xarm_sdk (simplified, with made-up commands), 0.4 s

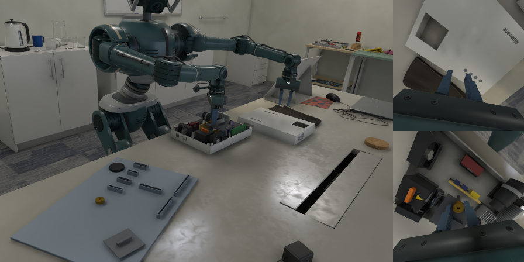R 355 95 81, 0 0 -100, -73 68 0, 27. L 495 485 117, 0 0 -100, -92 -38 0, 30. Base. Camera 1099 -959 578, -57 72 -40, 76 64 7
right.set_servo_cartesian([355.3, 95.1, 80.9, -179.9, 0.0, -133.0])
right.set_gripper_position(211)
left.set_servo_cartesian([495.0, 484.5, 117.1, -179.9, -0.1, -67.4])
left.set_gripper_position(230)
base.move(0.0, 0.0, 0.0)

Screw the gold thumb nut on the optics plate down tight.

right.set_servo_cartesian([354.4, 95.5, 80.8, -179.9, -0.1, -133.1])
right.set_gripper_position(127)
left.set_servo_cartesian([495.0, 484.6, 117.0, -179.9, -0.1, -67.4])
